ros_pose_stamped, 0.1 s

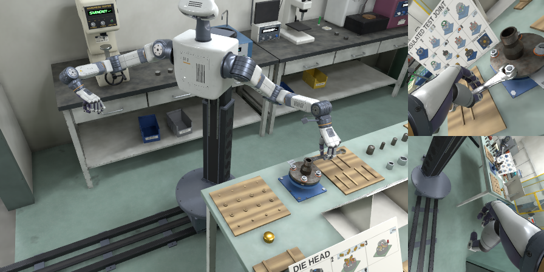R 439 -421 993, 24 9 -97, -36 93 0, 22, tips 16 21 107, 17 72 108, 7 44 74, -10 40 66, -22 39 60. L 44 662 905, 0 0 -100, -59 -81 0, 15, tips 15 -33 124, 24 -62 125, 6 -63 125, -10 -43 56, -22 -42 51. Base. Camera 1307 775 1906, -67 -41 -61, -52 85 -1
right_pose: {position: {x: 0.4392, y: -0.4210, z: 0.9931}, orientation: {x: -0.181, y: 0.975, z: 0.021, w: 0.125}}
right_gripper: {position: 0.0219}
right_thumb: {thumb_x: 0.0162, thumb_y: 0.0211, thumb_z: 0.1065}
right_index: {index_x: 0.0166, index_y: 0.0723, index_z: 0.1077}
right_middle: {middle_x: 0.0065, middle_y: 0.0437, middle_z: 0.0741}
right_ring: {ring_x: -0.0099, ring_y: 0.0401, ring_z: 0.0661}
right_little: {little_x: -0.0217, little_y: 0.0386, little_z: 0.0596}
left_pose: {position: {x: 0.0440, y: 0.6617, z: 0.9053}, orientation: {x: -0.951, y: 0.310, z: 0.000, w: 0.002}}
left_gripper: {position: 0.0146}
left_thumb: {thumb_x: 0.0149, thumb_y: -0.0329, thumb_z: 0.1243}
left_index: {index_x: 0.0236, index_y: -0.0623, index_z: 0.1247}
left_middle: {middle_x: 0.0064, middle_y: -0.0627, middle_z: 0.1249}
left_ring: {ring_x: -0.0099, ring_y: -0.0431, ring_z: 0.0558}
left_little: {little_x: -0.0217, little_y: -0.0417, little_z: 0.0505}
base: {forward: 0.0000, left: 0.0000, turn_left: 0.000}

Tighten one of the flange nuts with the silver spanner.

right_pose: {position: {x: 0.4394, y: -0.4207, z: 0.9932}, orientation: {x: -0.181, y: 0.975, z: 0.021, w: 0.125}}
right_gripper: {position: 0.0220}
right_thumb: {thumb_x: 0.0162, thumb_y: 0.0215, thumb_z: 0.1070}
right_index: {index_x: 0.0166, index_y: 0.0729, index_z: 0.1077}
right_middle: {middle_x: 0.0066, middle_y: 0.0438, middle_z: 0.0742}
right_ring: {ring_x: -0.0100, ring_y: 0.0400, ring_z: 0.0660}
right_little: {little_x: -0.0214, little_y: 0.0386, little_z: 0.0595}
left_pose: {position: {x: 0.0484, y: 0.6685, z: 0.9059}, orientation: {x: -0.938, y: 0.346, z: -0.001, w: 0.002}}
left_gripper: {position: 0.0002}
left_thumb: {thumb_x: 0.0183, thumb_y: -0.0550, thumb_z: 0.1163}
left_index: {index_x: 0.0216, index_y: -0.0513, index_z: 0.1211}
left_middle: {middle_x: 0.0059, middle_y: -0.0534, middle_z: 0.1210}
left_ring: {ring_x: -0.0100, ring_y: -0.0433, ring_z: 0.0557}
left_little: {little_x: -0.0212, little_y: -0.0413, little_z: 0.0514}
base: {forward: -0.0001, left: 0.0000, turn_left: 0.000}
